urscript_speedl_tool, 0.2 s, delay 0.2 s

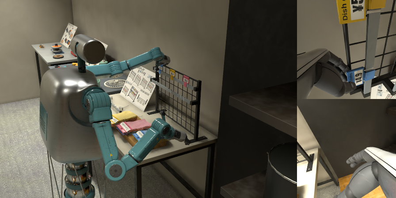R 138 811 1473, -11 66 74, 97 23 -6, 96, tips 15 -12 123, 21 106 124, 4 106 125. L 82 603 2145, -33 58 75, -90 5 -43, 13, tips 15 -34 124, 21 -62 125, 4 -61 125. Base. Camera 1005, 0 37 93, 100 0 0

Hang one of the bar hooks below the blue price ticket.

speedl(in_tool([-0.019, 0.012, 0.018, 0.08, 0.04, -0.29]), a=5) # right
rq_move(0) # right
set_thumb([0.000, 0.000, 0.000]) # right
set_index([0.000, 0.000, 0.000]) # right
set_middle([0.000, 0.000, 0.000]) # right
speedl(in_tool([-0.054, 0.146, 0.009, 0.26, 0.30, -0.12]), a=5) # left
rq_move(219) # left
set_thumb([0.000, 0.000, 0.000]) # left
set_index([-0.001, 0.011, -0.003]) # left
set_middle([0.000, 0.000, 0.000]) # left
set_base([0.000, 0.000, 0.00])
